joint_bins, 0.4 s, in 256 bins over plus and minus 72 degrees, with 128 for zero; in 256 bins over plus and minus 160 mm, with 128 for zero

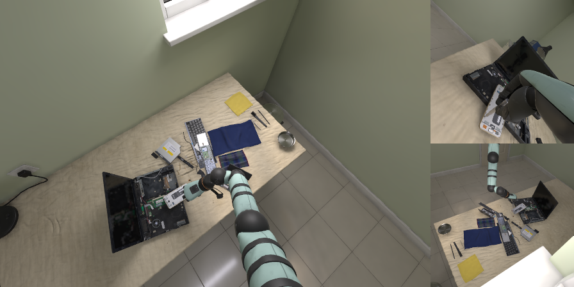R joints 32 23 31 -74 -41 -61, 389 18 862, 18 19 -96, 9 97 21, 0, tips 15 39 124, 21 54 125, 5 51 124, -12 43 55, -28 40 51. Torso joints 596. Base. Camera 246 -34 1777, 31 -22 -93, -59 -81 0

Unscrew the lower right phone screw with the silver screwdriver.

128 128 128 128 128 128 0 128 128 128 128 128 128 128 128 128 128 128 128 128 128 128 128 128 128 128
